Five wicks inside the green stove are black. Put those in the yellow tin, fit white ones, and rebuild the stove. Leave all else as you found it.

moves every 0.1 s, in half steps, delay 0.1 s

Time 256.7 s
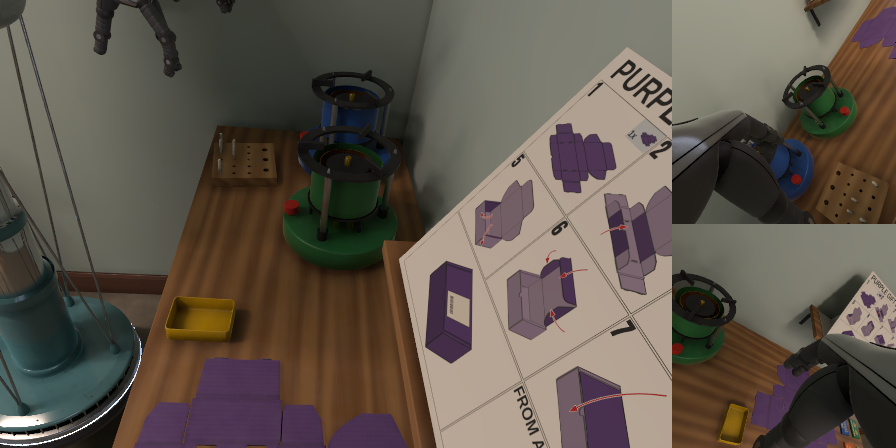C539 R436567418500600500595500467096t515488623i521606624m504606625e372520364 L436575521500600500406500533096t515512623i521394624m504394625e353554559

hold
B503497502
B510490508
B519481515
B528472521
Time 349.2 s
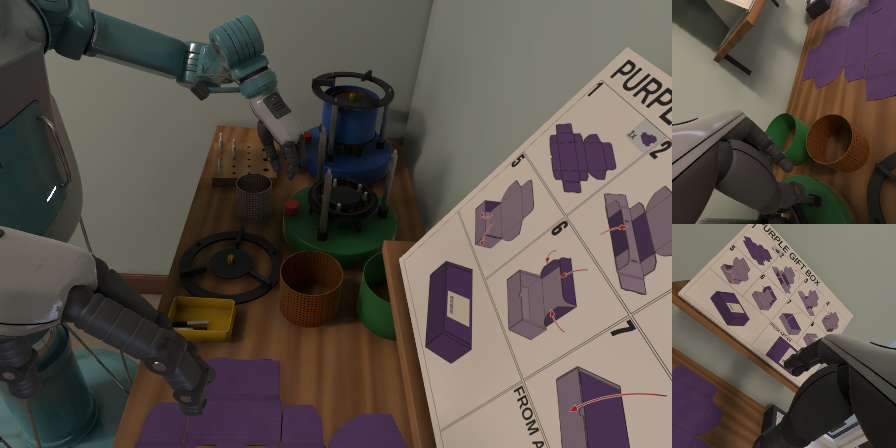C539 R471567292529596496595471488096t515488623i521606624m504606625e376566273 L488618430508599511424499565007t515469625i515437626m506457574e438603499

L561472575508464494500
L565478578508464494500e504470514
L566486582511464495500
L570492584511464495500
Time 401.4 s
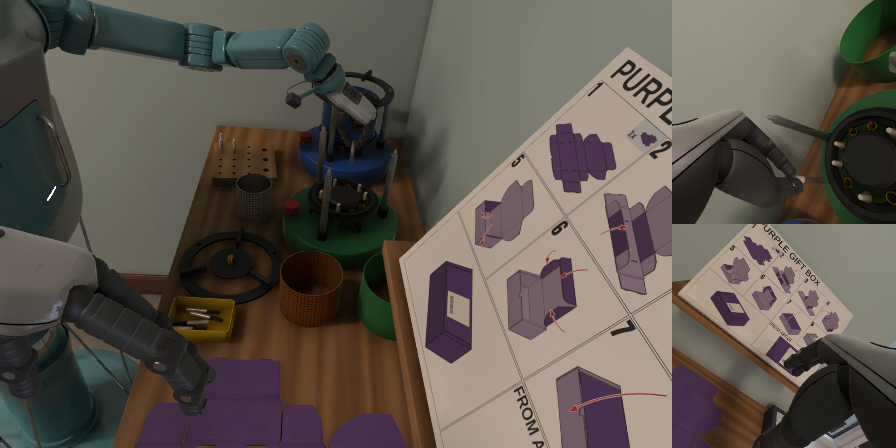C539 R471567292529596496595471488096t515488623i521606624m504606625e376566273 L522624472506596529403499524000t515463624i516445625m507456565e438595505

L500542500
L499530498
L499528498
L498538501
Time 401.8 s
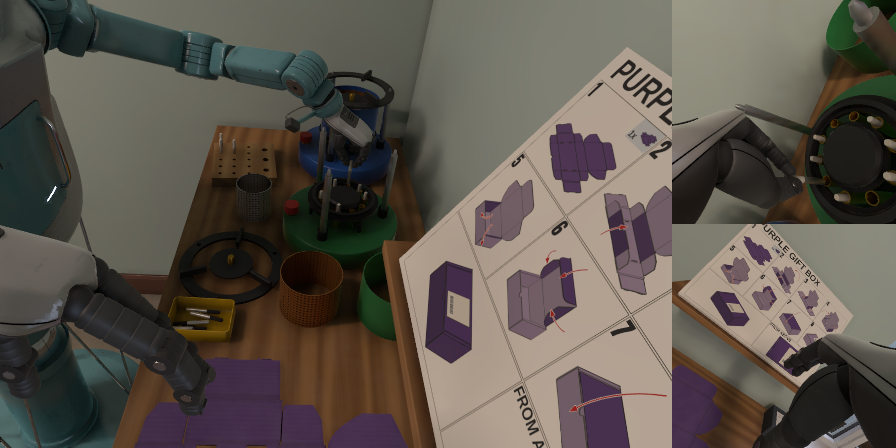C539 R471567292529596496595471488096t515488623i521606624m504606625e376566273 L522637471507596529403500524000t515463624i516445625m507456565e436599505

L498546501
L498548501
L498538501
L498522501
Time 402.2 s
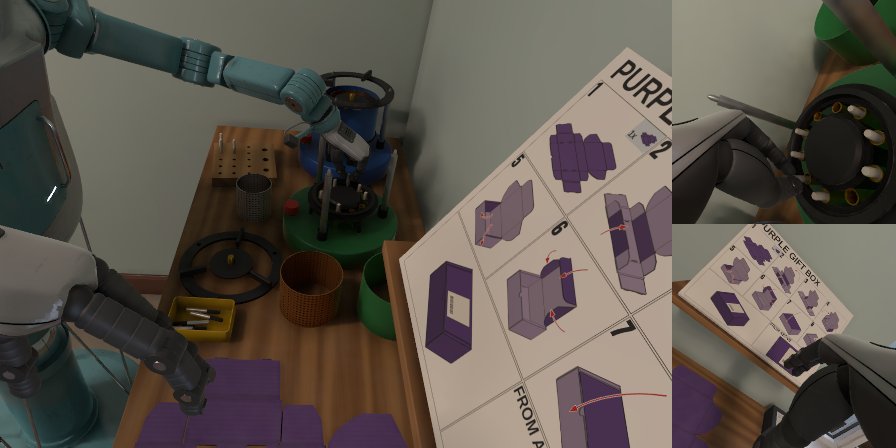C539 R471567292529596496595471488096t515488623i521606624m504606625e376566273 L521646471507596529403500524000t515463624i516445625m507456565e435603505

hold
L499502503
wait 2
Lt500497499i500503499
Lt500501500i500501500
Li500499500
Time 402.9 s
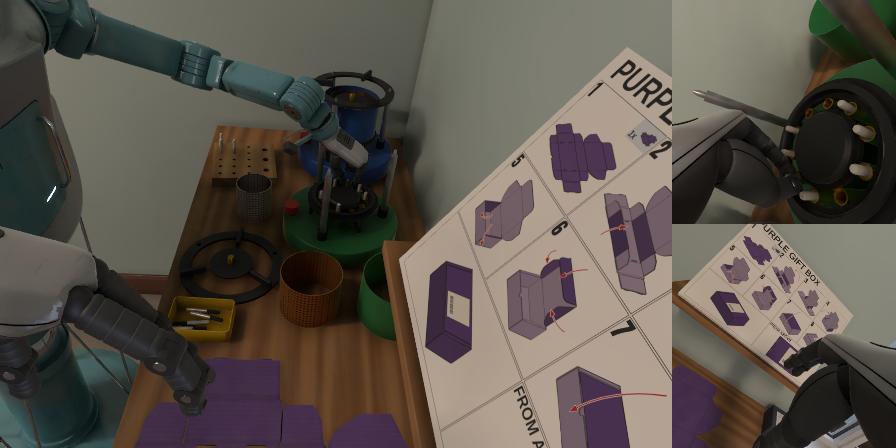C539 R471567292529596496595471488096t515488623i521606624m504606625e376566273 L521649471507596529403500524000t515463624i516444625m507456565e434604505

Lt500502500i500499500
Lt500502500i500498500
Lt500503500i500498500
Lt500504500i499495499m500500502
Lt500504500i499495499m500499504
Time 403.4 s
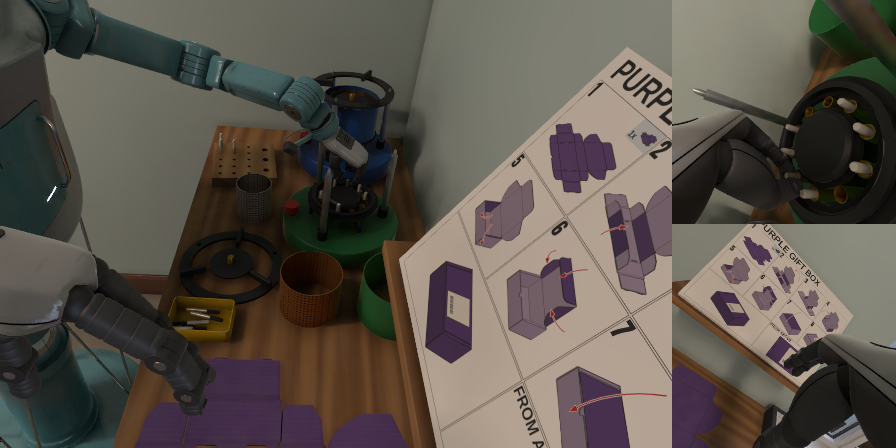C539 R471567292529596496595471488096t515488623i521606624m504606625e376566273 L521649472507596529403499524001t515465624i516442626m507456565e434604505

Li499497500m500500504
Lt500503501m499499504
Lm499500502
Lt500503500m500500502
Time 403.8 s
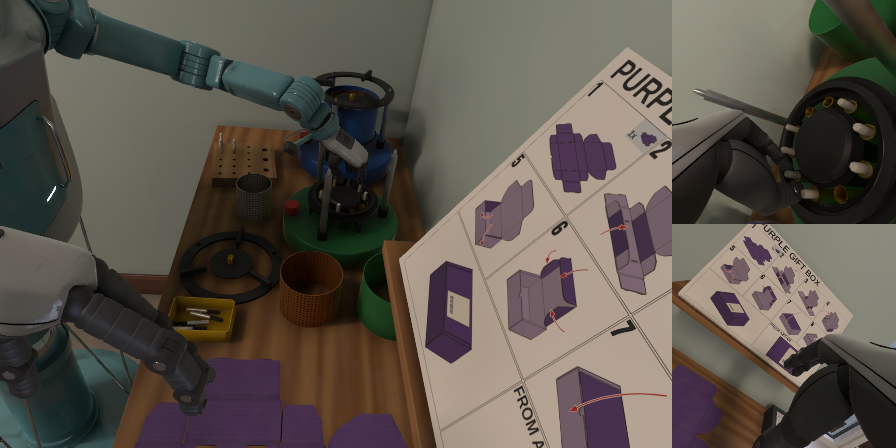C539 R471567292529596496595471488096t515488623i521606624m504606625e376566273 L521649472507596529403499524006t515468624i515437625m507456570e434604505

L500492500t500503500m500500502
L500476500m500500502
L500448500m500500502
L499420498t500499500
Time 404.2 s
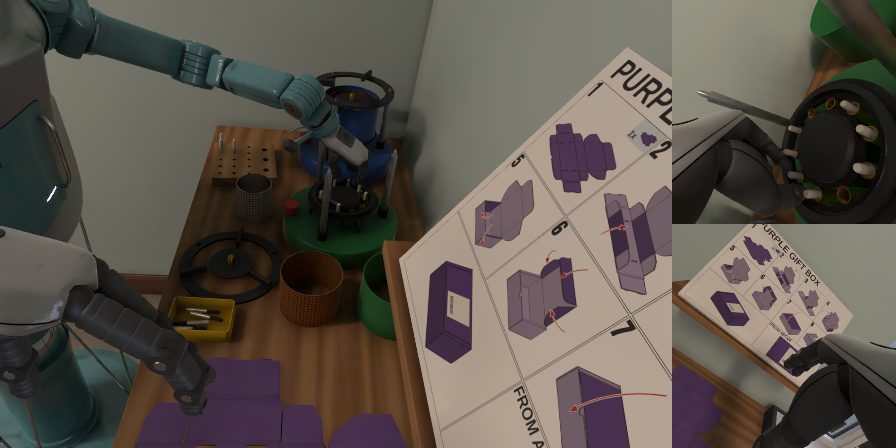C539 R471567292529596496595471488096t515488623i521606624m504606625e376566273 L521647472507596529403499524009t515470624i515437625m506456572e434603505

L499400498498502501500
L502390499496504500500m500500501e515452509
L494396507494506501500
L484410514493508503500
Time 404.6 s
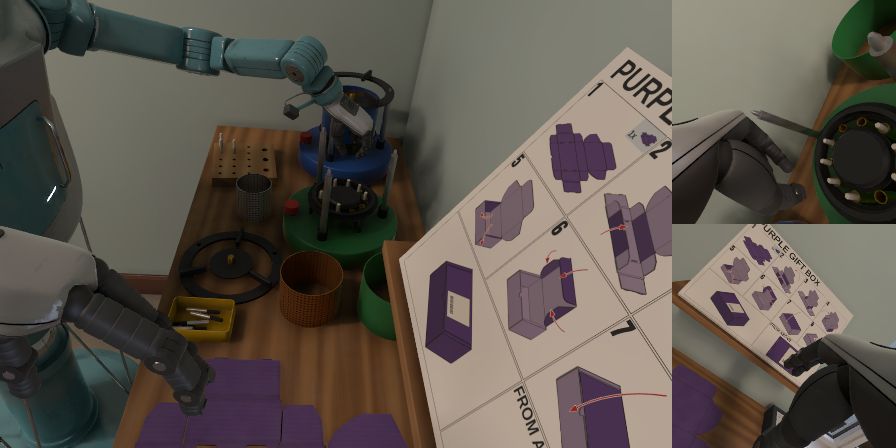C539 R471567292529596496595471488096t515488623i521606624m504606625e376566273 L521627471507596527403500526008t515470624i515437625m506456574e437596506

L465432529491510504500
L439458548491510504500
L421480563489512505500
L413494569487514506500
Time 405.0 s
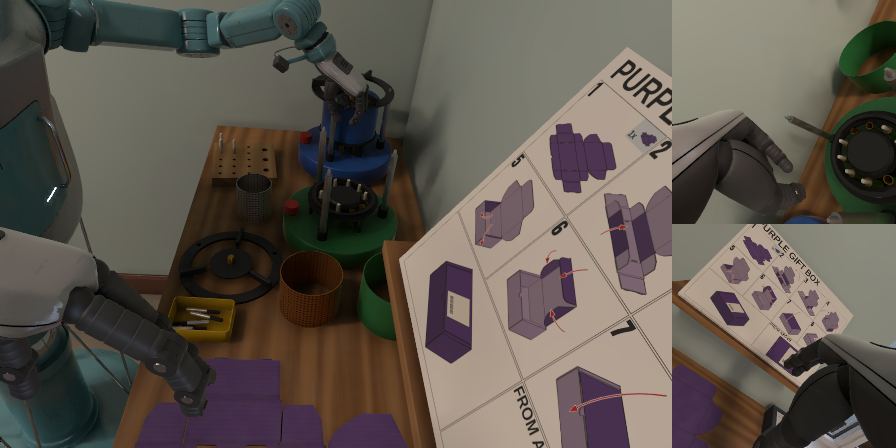C539 R471567292529596497595471488096t515488623i521606624m504606625e376566273 L514612477507598521405500532008t515470624i515437625m506456574e433590515

L413510569487516506500
L415528568485516507500
L418542566485516507500
L421550563486516509500
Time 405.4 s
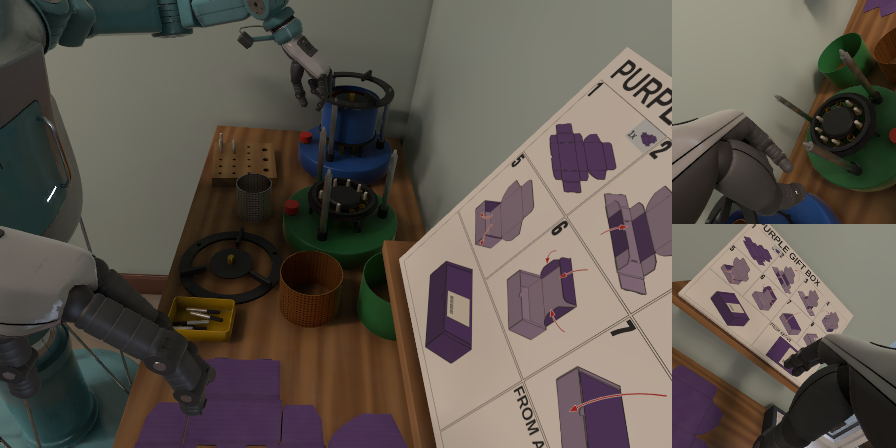C539 R471567292529596497595471488096t515488623i521606624m504606625e376566273 L498613489506599513409500541008t515470624i515437625m506456574e413587532

L424554559486516509500
L424554559486516509500
L425554561486516509500
L426554563486514509500e449440504
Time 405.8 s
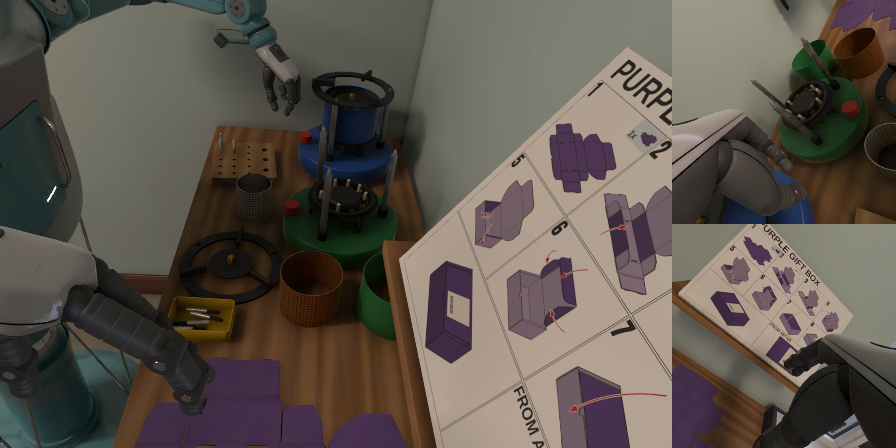C539 R471567292529596497595471488096t515488623i521606624m504606625e376566273 L479625504501600502415500553008t515470624i515437625m506456574e392571541

L425554561488514508500
L425554561490514507500
L426554559491512509500
L427552556493512508500
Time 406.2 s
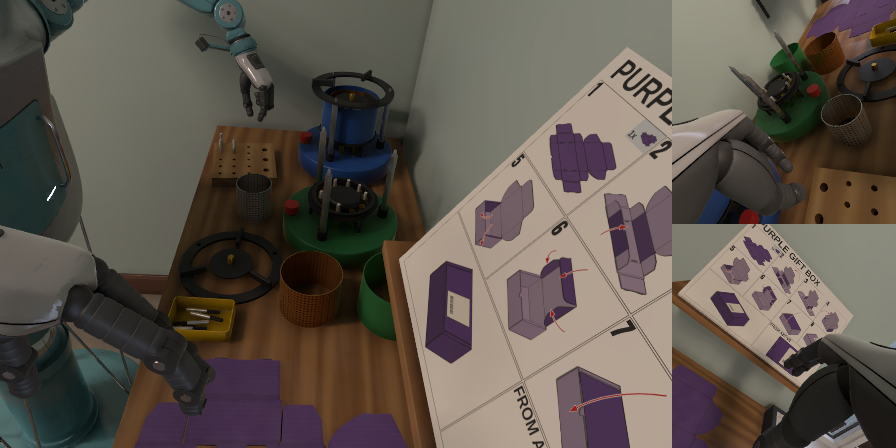C539 R471567292529596497595471488096t515488623i521606624m504606625e376566273 L463636517495600493421500561008t515470624i515437625m506456574e382561541

L438544546494510505500
L456532534495506504500
L475518518499504503500
L490508507
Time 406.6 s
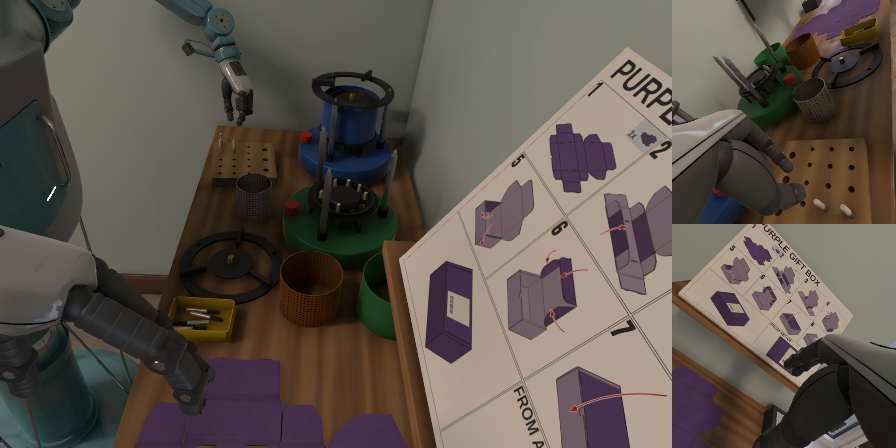C539 R471567292529596497595471488096t515488623i521606624m504606625e376566273 L450645527491599489425500566008t515470624i515437625m506456574e379561541

hold
L500500500
hold
L500502500
L500512500
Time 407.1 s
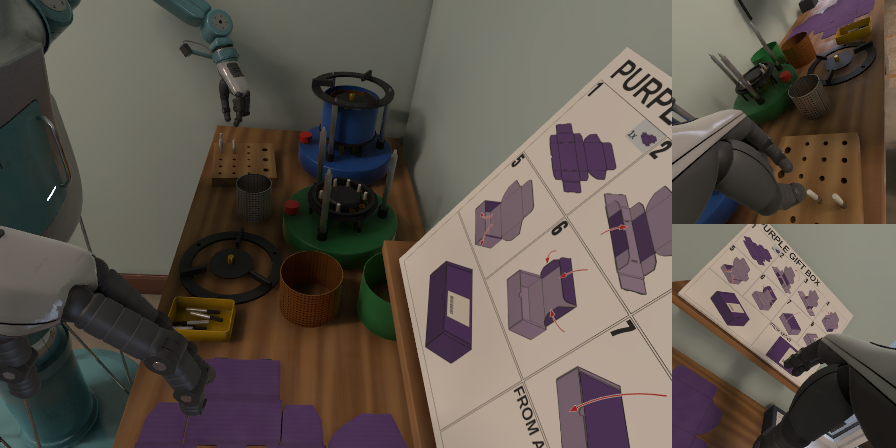C539 R471567292529596496595471488096t515488623i521606624m504606625e376566273 L448646528490599489426500567008t515470624i515437625m506456574e379561541

L501526502
L503544501498500501500
L503556501
L503550501
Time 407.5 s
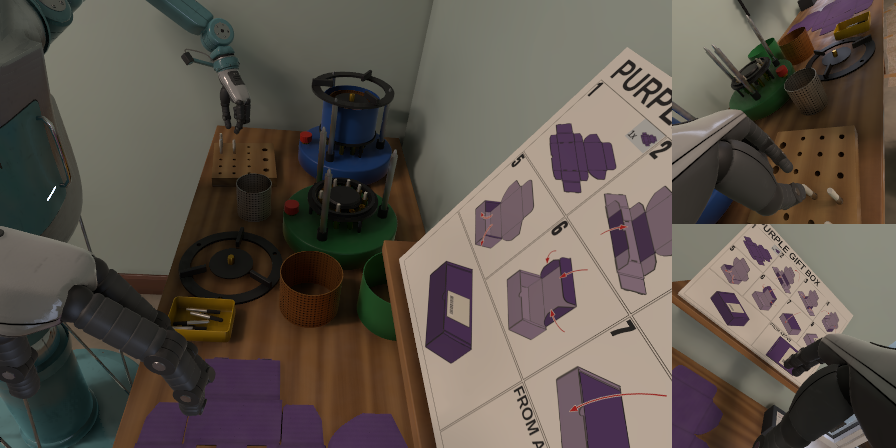C539 R471567292529596496595471488096t515488623i521606624m504606625e376566273 L449653528490599488426500567008t515470624i515437625m506456574e381564542

L500536500
L500526500
L500520500
L500512500
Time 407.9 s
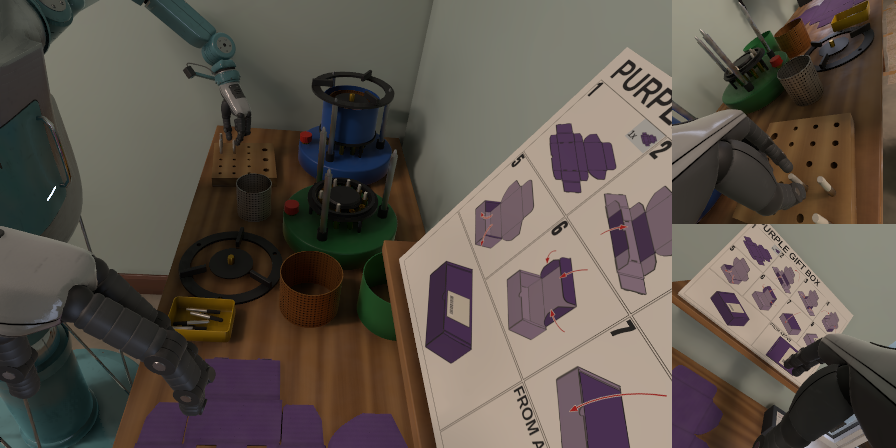C539 R471567292529596496595471488096t515488623i521606624m504606625e376566273 L449661528490599488426500567008t515470624i515437625m506456574e384568542

hold
hold
hold
Lt500495500i501505500
hold
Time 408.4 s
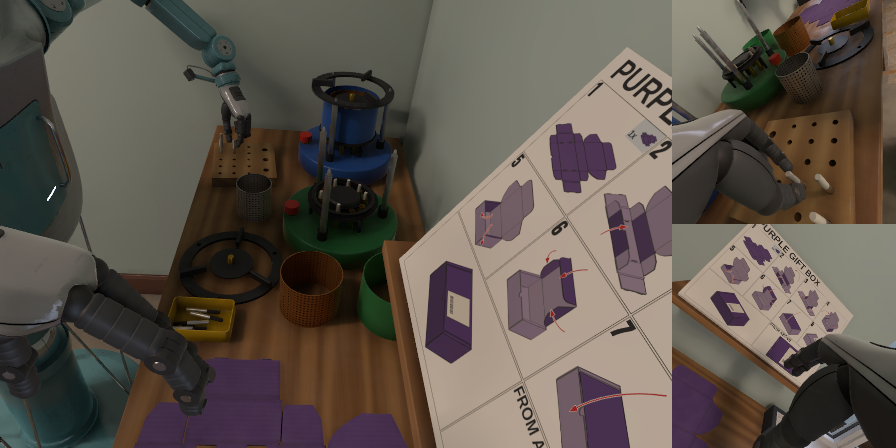C539 R471567292529596496595471488096t515488623i521606624m504606625e376566273 L449662528490599488426500567008t515469624i515437625m506456574e385569542

Lt500495500i501505500
Lt500496500i500505500
Lt500496500i500505500
Lt500496500i501505500
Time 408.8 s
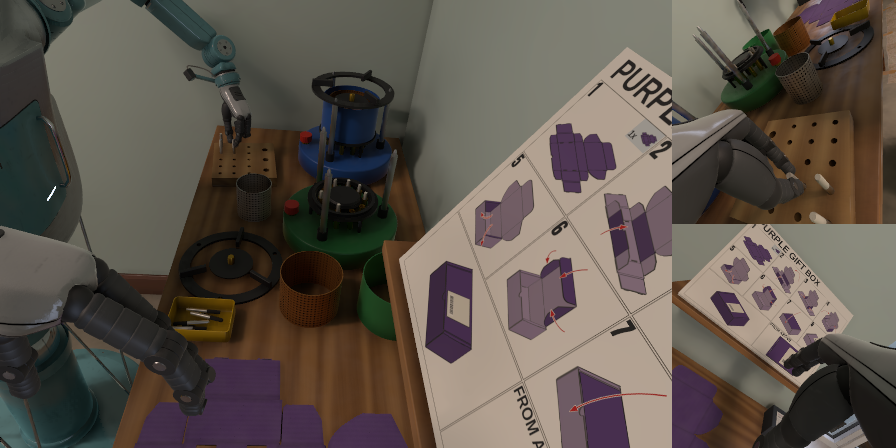C539 R471567292529596496595471488096t515488623i521606624m504606625e376566273 L449662528490599488426500567000t515464625i516443626m506456574e385569542

Lt500497499i501504499
Lt500494497i501506497m500500497
L500492500
L500478500t501491498i501508498m500500497
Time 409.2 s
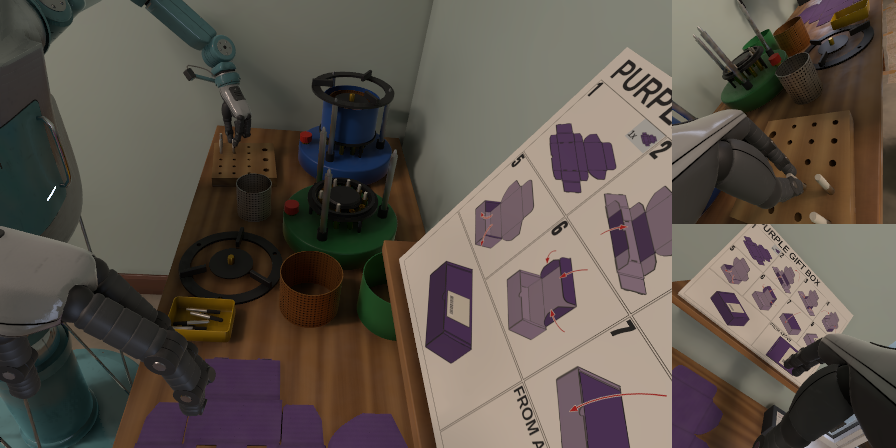C539 R471567292529596496595471488096t515488623i521606624m504606625e376566273 L449662528490599488426500567000t515463624i516445625m506456573e385569542

L500452500m500500497
L503424497i501508498m500500497
L512408488500498500500
L526406475500492500500m500500497
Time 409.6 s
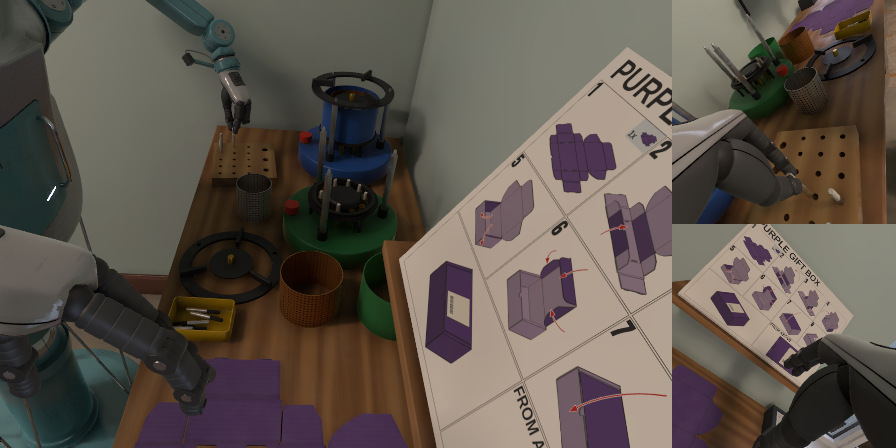C539 R471567292529596496595471488096t515488623i521606624m504606625e376566273 L449652527490599489426500567000t515462625i516445626m506456569e381564542

L541416459500488500500
L553428447500484500500
L562438438498482501500m500500498
L565444435498480501500
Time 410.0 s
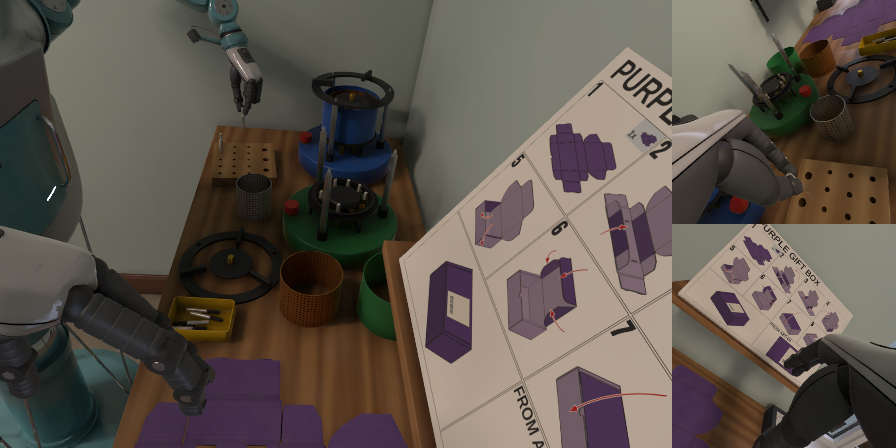C539 R471567292529596496595471488096t515488623i521606624m504606625e376566273 L459632518491599488420499559000t515462625i516445626m507456566e379558541

L564446433500478500500
L564444433499476498500
L564444433499476498500
L565444435498476501500
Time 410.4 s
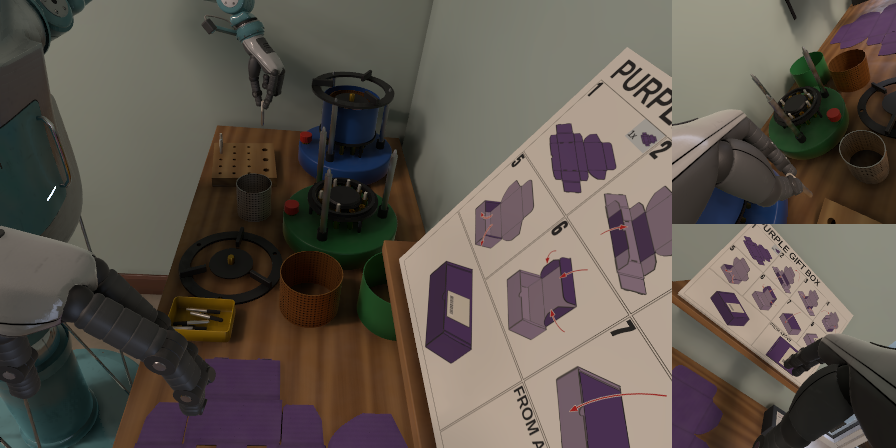C539 R471567292529596496595471488096t515488623i521606624m504606625e376566273 L472621504493599487411499546000t515462625i516445626m507456565e386561541

L565444437500474500500
L566444438499472498500
L567444436499472498500
L568446433500474500500
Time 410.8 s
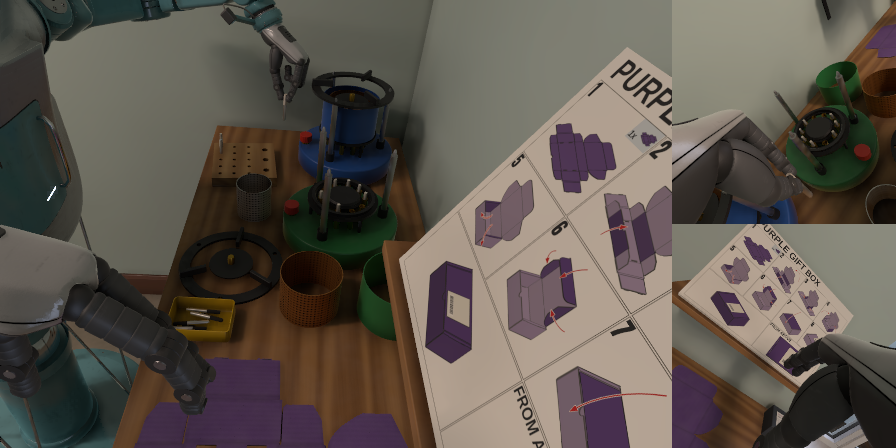C539 R471567292529596496595471488096t515488623i521606624m504606625e376566273 L486609490495599485404500529000t515462625i516445626m507456565e401582538

L568456429502476499500
L569472426502476499500
L573488424502476499500
L575500424500476500500
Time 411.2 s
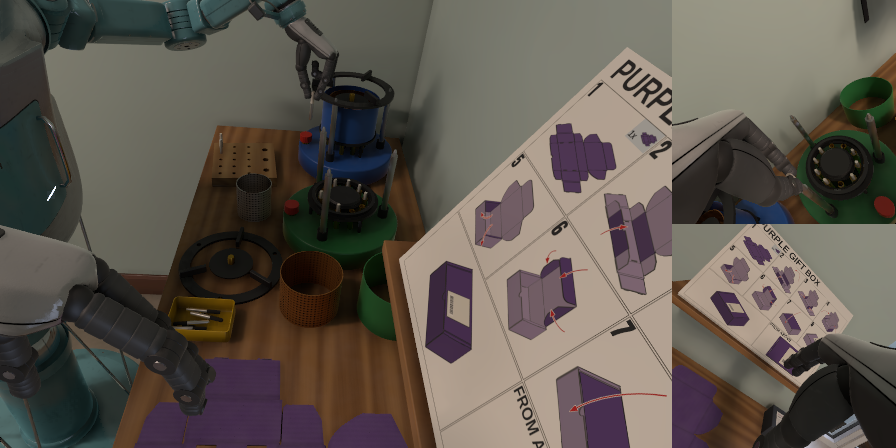C539 R471567292529596496595471488096t515488623i521606624m504606625e376566273 L501601475498599485401499511000t515462625i516445626m507456565e424590523

L575506424500478500500
L575510424501480497500
L573512424501482497500
L572512427500484500500
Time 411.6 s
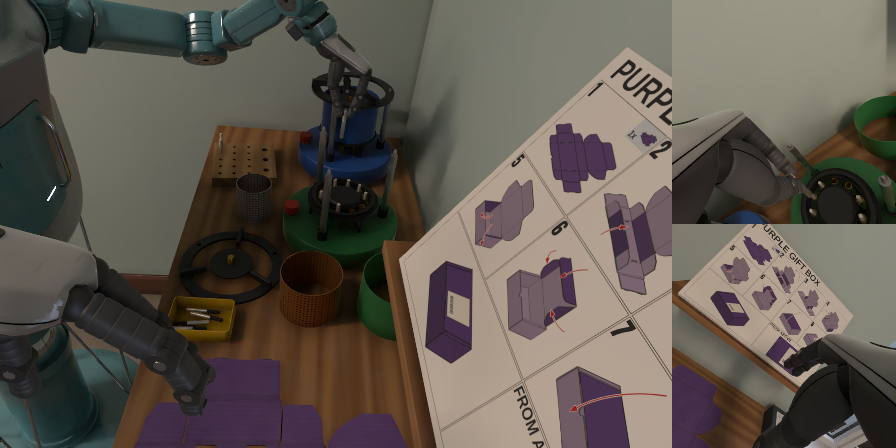C539 R471567292529596496595471488096t515488623i521606624m504606625e376566273 L516602459500599485400499495000t515462625i516445626m507456565e439590506

L562512438500488500500
L542510458501492497500
L523508478501496497500t503492497
L510502493499498498500
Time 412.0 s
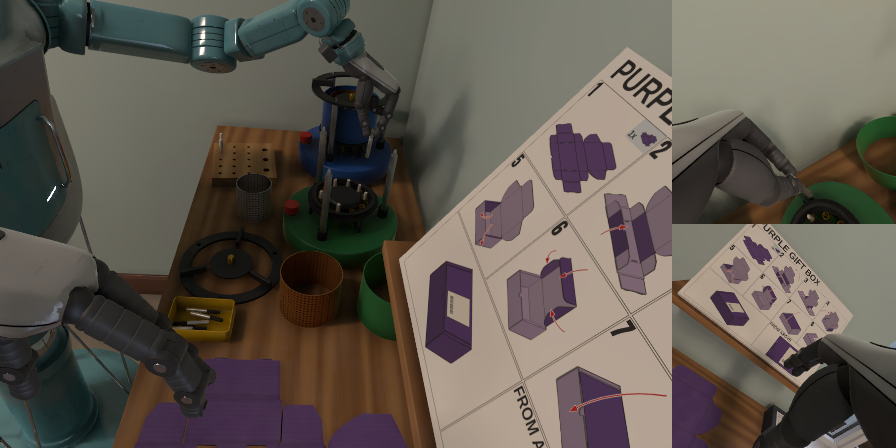C539 R471567292529596496595471488096t515488623i521606624m504606625e376566273 L528603447501599486401499487000t515462625i516445626m507456565e448587489

hold
L500502500
hold
hold
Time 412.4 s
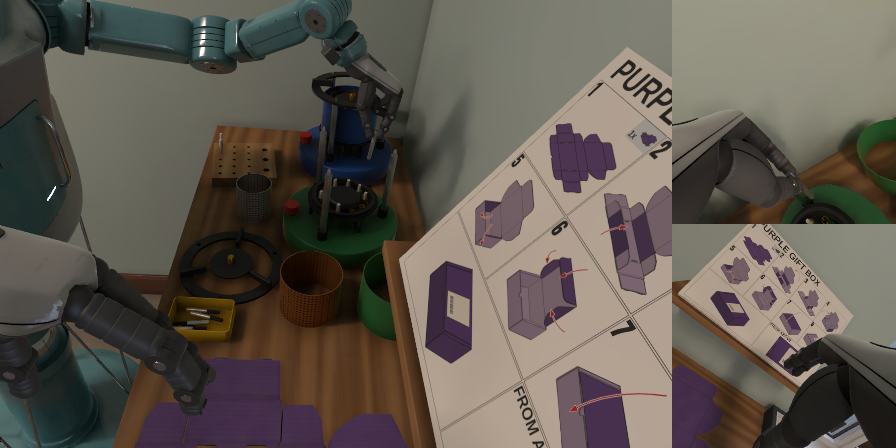C539 R471567292529596496595471488096t515488623i521606624m504606625e376566273 L528604447502599485401500487000t516462624i516445626m507456565e448587488

hold
L497514503
L492530506
L485554511e484530527
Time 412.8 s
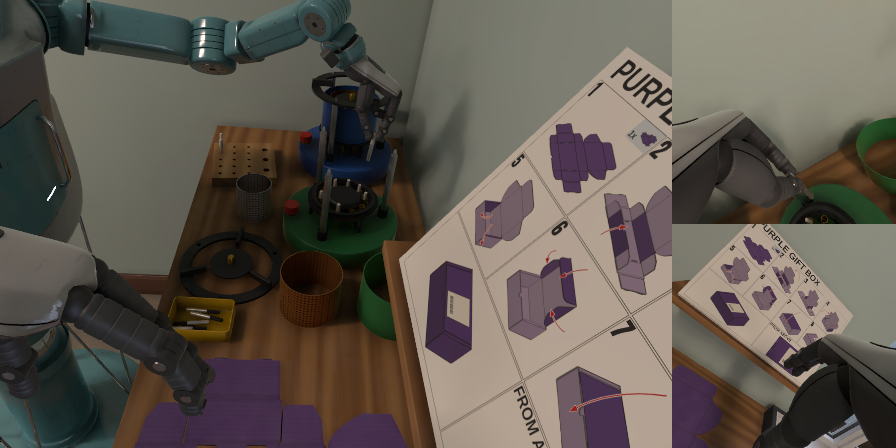C539 R471567292529596496595471488096t515488623i521606624m504606625e376566273 L528605447502599485401500487000t516462624i516445626m507456565e448587489

L482576513t501493498
L486594509
L493598503
L496588502
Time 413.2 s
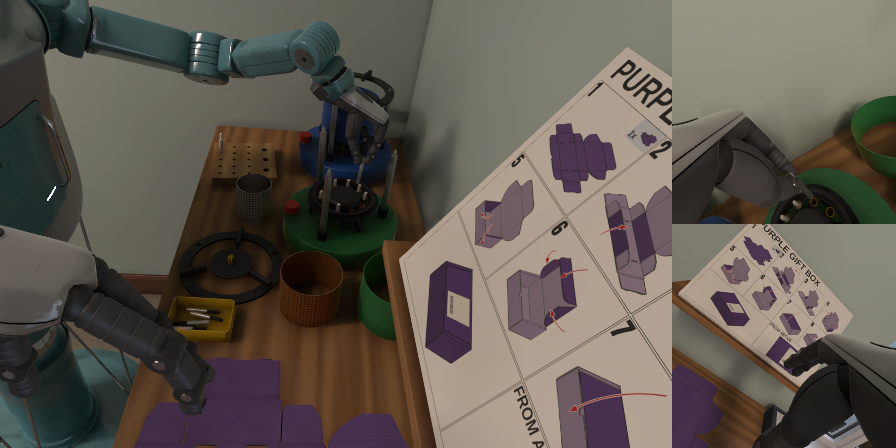C539 R471567292529596496595471488096t515488623i521606624m504606625e376566273 L525622449502599485401500487000t516463624i516445626m507456565e444596494

L499572503
L501550502
L500534500
L499526498
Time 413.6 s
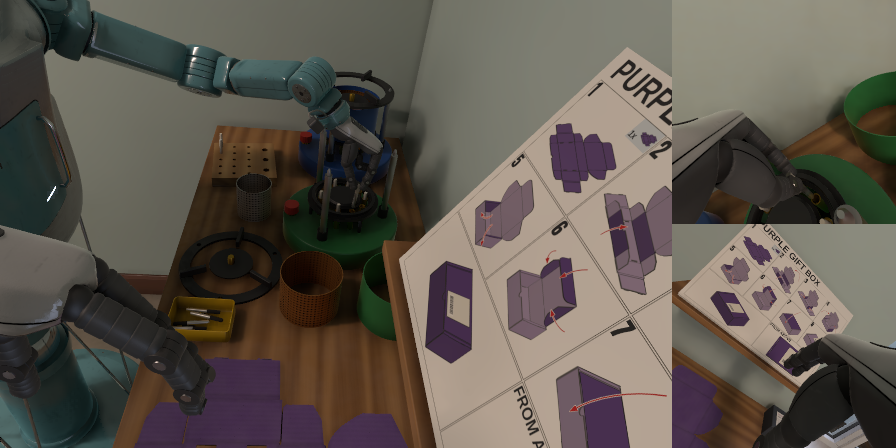C539 R471567292529596496595471488096t515488623i521606624m504606625e376566273 L525635450502599485401500487000t516463624i516445626m507456565e440603494

L497528499
L496538500
L493546499
L493544499
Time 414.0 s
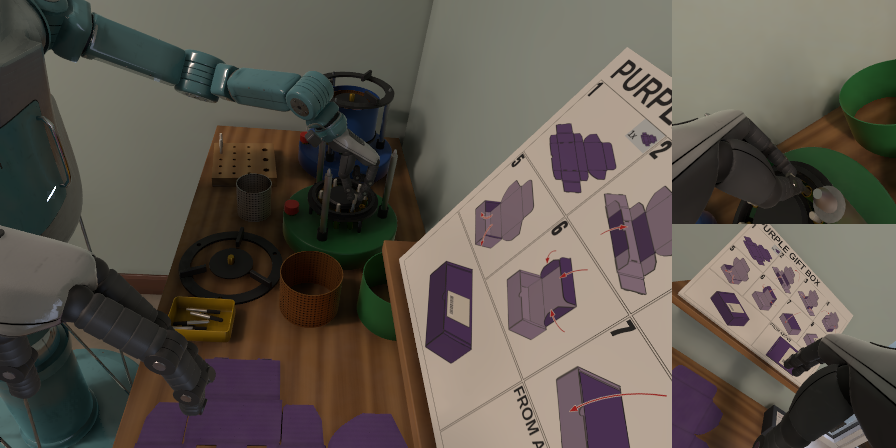C539 R471567292529596496595471488096t515488623i521606624m504606625e376566273 L524641449502599485401500487000t516463624i516445626m507456565e439606494

L493534499e493510503
L496520500e495502504
L498508501t500494498
Lt500493498
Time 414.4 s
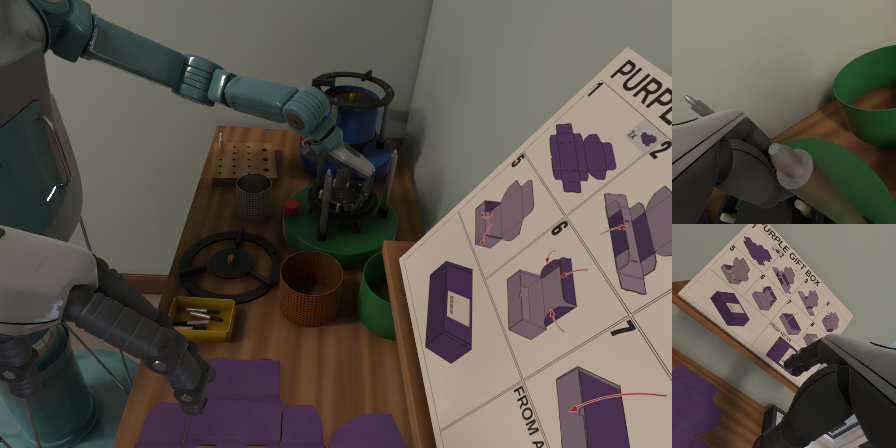C539 R471567292529596496595471488096t515488623i521606624m504606625e376566273 L523648449502599485401500487000t516463624i516445626m507456565e437608495

Li501508497
hold
Lt501496499i501504499
Lt501500500i500500501
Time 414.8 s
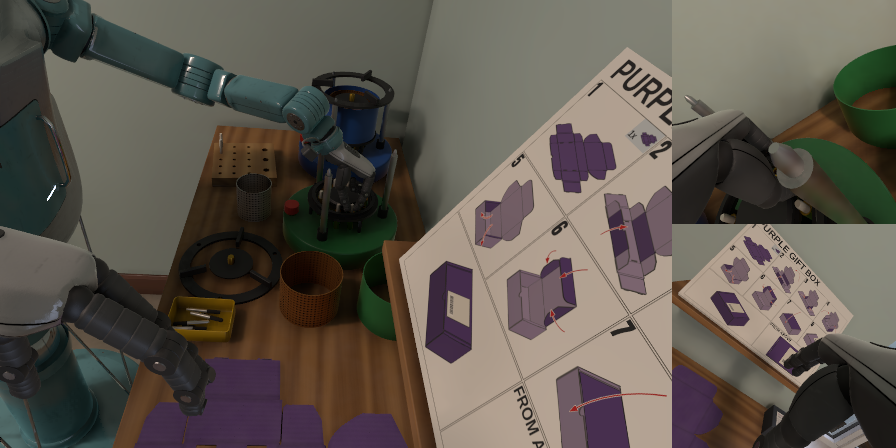C539 R471567292529596496595471488096t515488623i521606624m504606625e376566273 L523648449502599485401500487000t515463624i516445626m507456565e437608495

Lt500501500i500499500
Lt500502500i500498500
Lt500502500i500498500
Lt500503500i499497500
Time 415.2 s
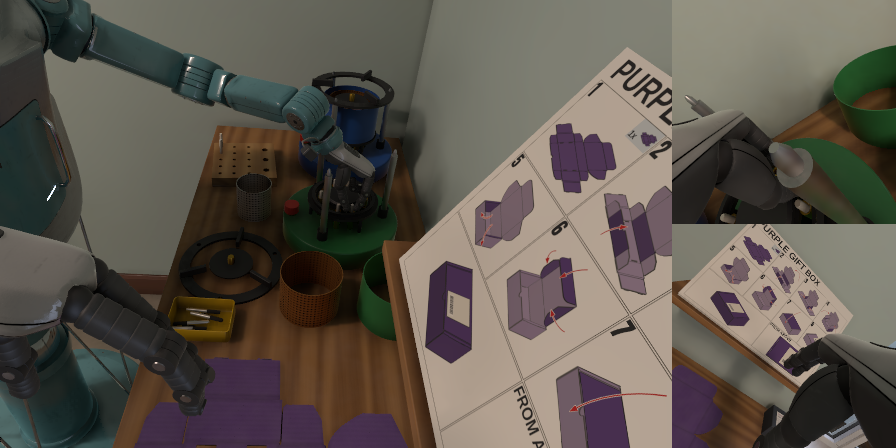C539 R471567292529596496595471488096t515488623i521606624m504606625e376566273 L523648449502599485401500487000t515465625i516444626m507456565e437608495

Lt500505500i499491499m500501503
Lt500504500i499491499m500502504
Lt500502500i499490499m500502504
Li499493500m500501504
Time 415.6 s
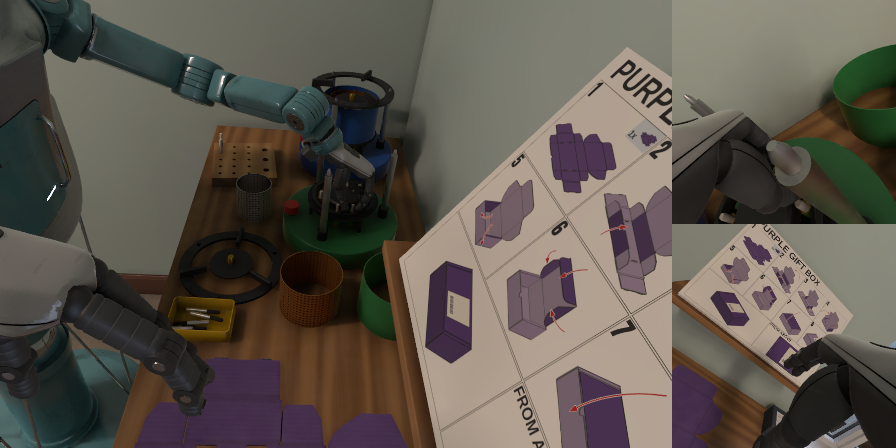C539 R471567292529596496595471488096t515488623i521606624m504606625e376566273 L523649449502599485401500487004t515468624i516439625m507457567e437608495

Lt500502500i499495500m500500502
Lt499503500i499497501m500500502
L500492500i499498501m500500502
L500476500
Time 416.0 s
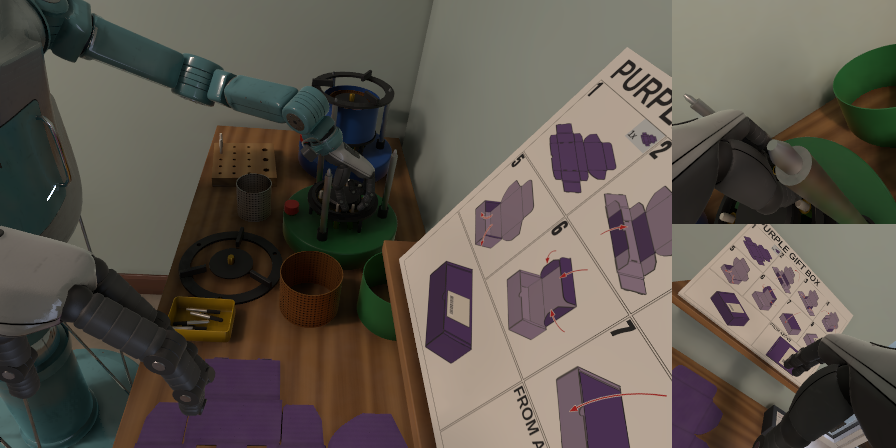C539 R471567292529596496595471488096t515488623i521606624m504606625e376566273 L523649449502599485401500487006t516467624i515434624m507458571e437608495

L500448500t499504501i500501501
L500416500t500501500i501504500m500499501
L495398504t500499500
L488392512500502500500i500503500m499499501
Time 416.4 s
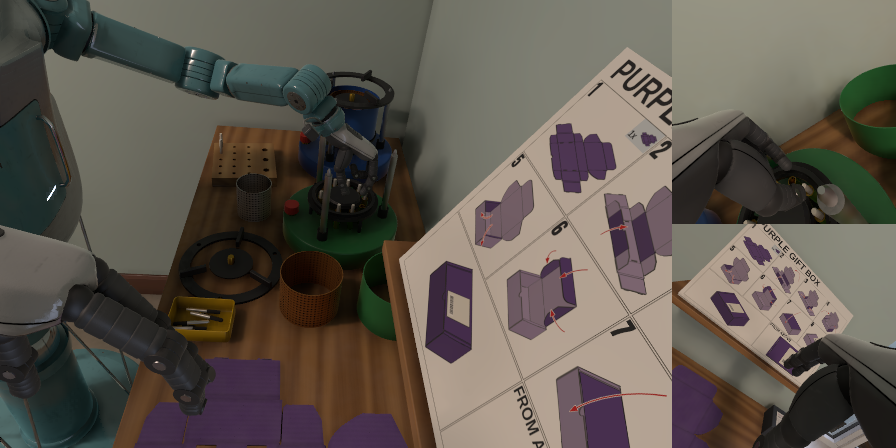C539 R471567292529596496595471488096t515488623i521606624m504606625e376566273 L523636449502599485401500487009t515470624i515435626m507458573e439605495

L470406529498506501500m499499501
L448426549496508500500
L431450565496508500500m500499501e455484583
L422466574496508502500e441484591
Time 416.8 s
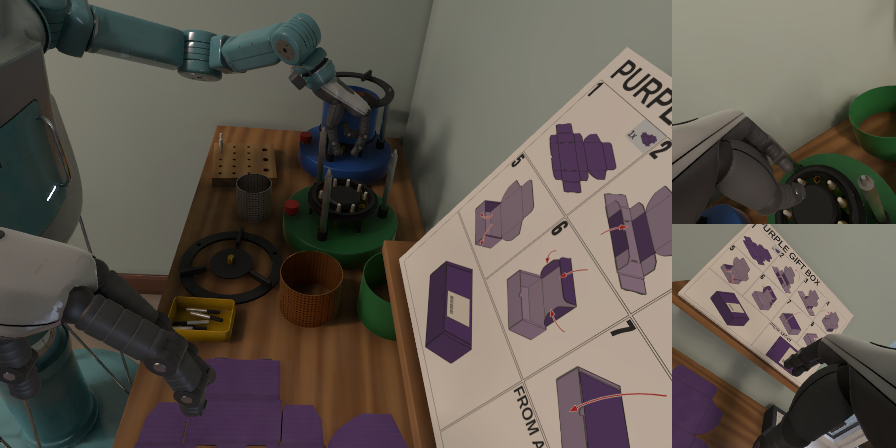C539 R471567292529596497595471488096t515488623i521606624m504606625e376566273 L515617457502599483400500491007t515469624i515437626m506457574e438598503

L418476575496510502500
L418482575496510502500
L423492573496510502500
L433506564496508502500
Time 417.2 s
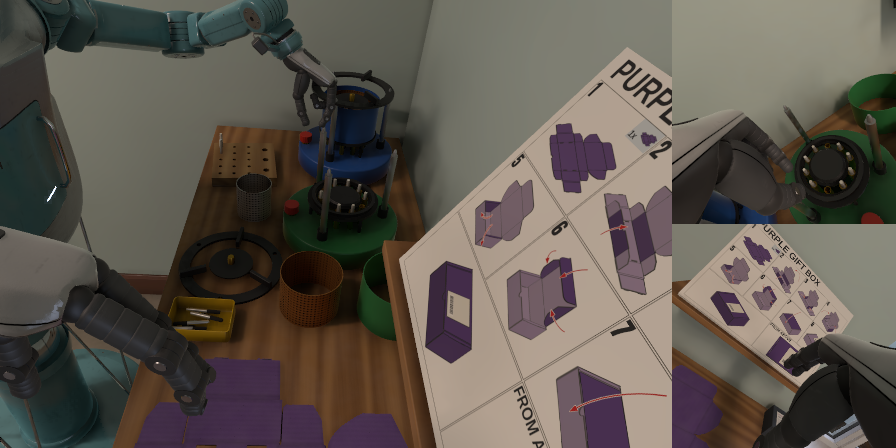C539 R471567292529596497595471488096t515488623i521606624m504606625e376566273 L500613471501598481400500496008t515469624i515437626m506456574e423595522

L437522560496508502500
L435538563496510502500
L427548567495512503500
L425548568495512503500
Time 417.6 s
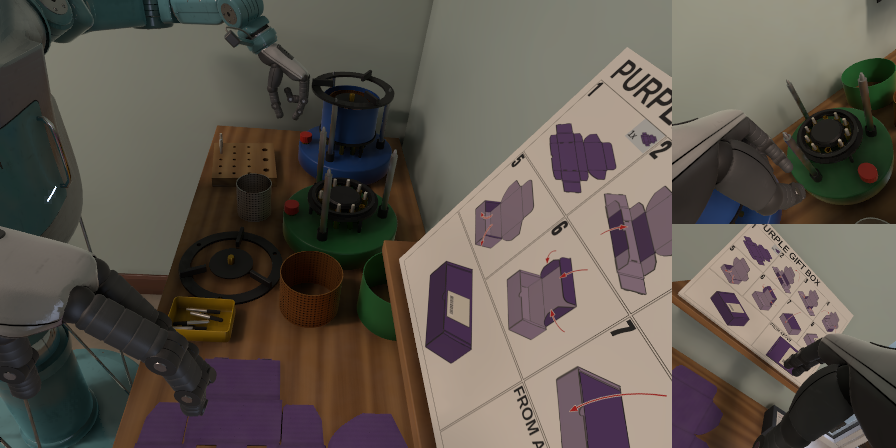C539 R471567292529596497595471488096t515488623i521606624m504606625e376566273 L484618486499598479400500504008t515469624i515437626m506456574e403586536

L425548568496512500500e418340509
L426548569496510500500e433378493
L426546574496508500500
L429546575496508500500
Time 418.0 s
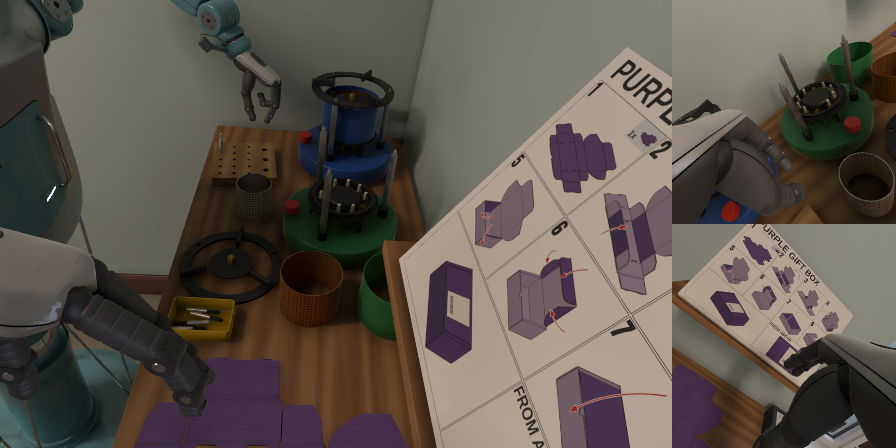C539 R471567292529596497595471488096t515488623i521606624m504606625e376566273 L468629500496597476401499512008t515469624i515437626m506456574e385556540

L428548573496510500500
L425550572496510502500
L425550568496510502500
L426550565496508502500
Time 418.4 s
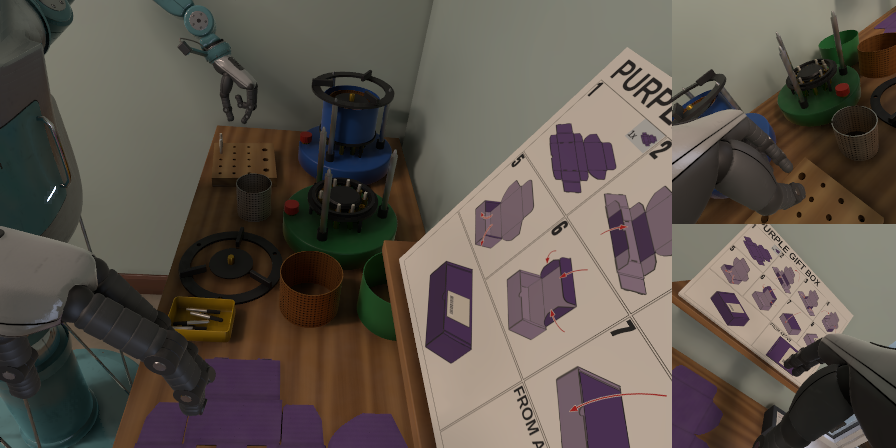C539 R471567292529596497595471488096t515488623i521606624m504606625e376566273 L452638515495596473402500518008t515469624i515437626m506456574e373554540

L436544556499508503500
L455532541499506503500
L473518523
hold
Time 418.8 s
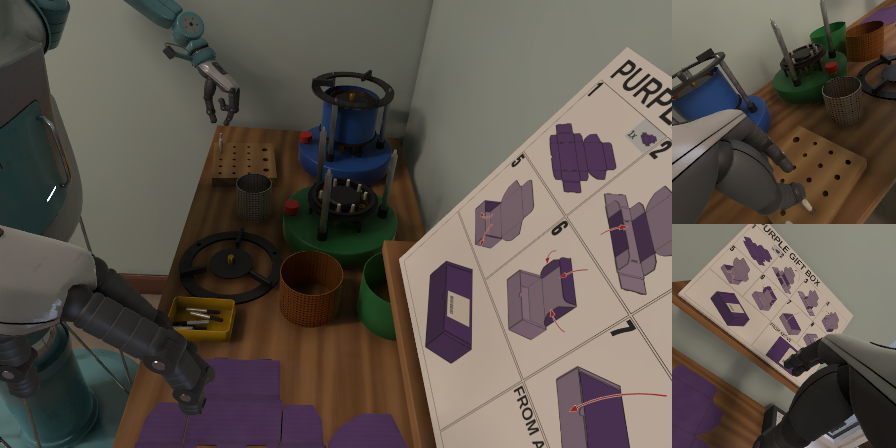C539 R471567292529596497595471488096t515488623i521606624m504606625e376566273 L441646525493596471403500522008t515469624i515437626m506456574e363560540

hold
hold
L500512500
L501526502
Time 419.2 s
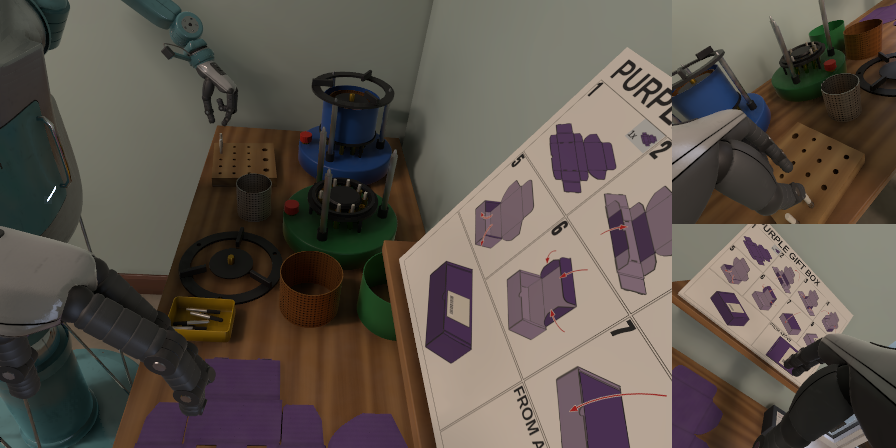C539 R471567292529596496595471488096t515488623i521606624m504606625e376566273 L440647526493596471403499523008t515469624i515437626m506456574e363561540

L501544502
L501556502
L503550501
L500536500
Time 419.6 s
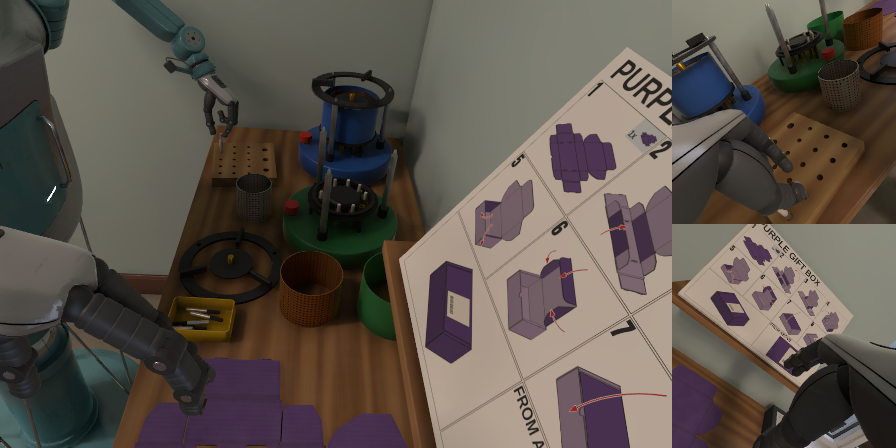C539 R471567292529596496595471488096t515488623i521606624m504606625e376566273 L440656527492595471403499523008t515469624i515437626m506456574e366565541

L500524500502500499500
L500518500e498516501
L500510500e498516501
L500504500e500504500
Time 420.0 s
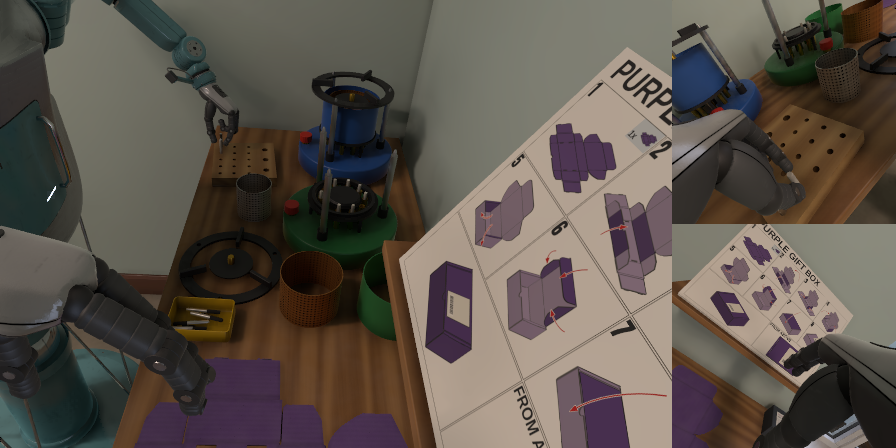C539 R471567292529596497595471488096t515488623i521606624m504606625e376566273 L440661527493596472403499523008t515469624i515437626m506456574e368569542

hold
hold
hold
Lt500495500i501506500
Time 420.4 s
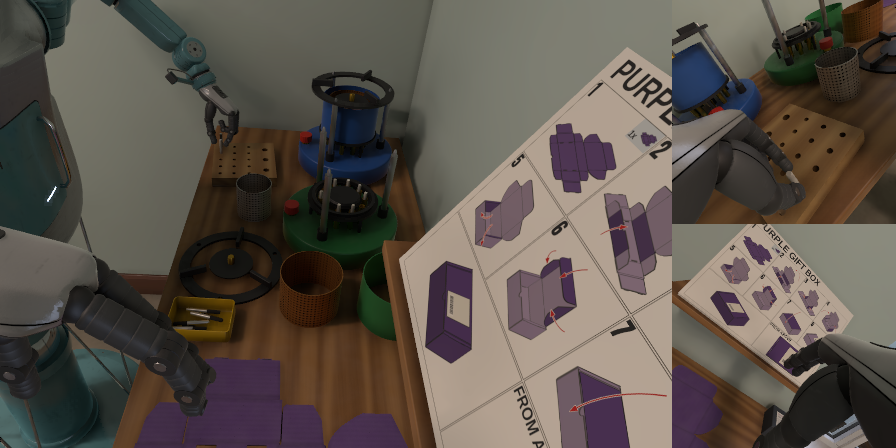C539 R471567292529596496595471488096t515488623i521606624m504606625e376566273 L440662526493596472403499523008t515469624i515437626m506456574e368569542

hold
Li501506500
Lt500496500i501506500
Lt500496500i501506500
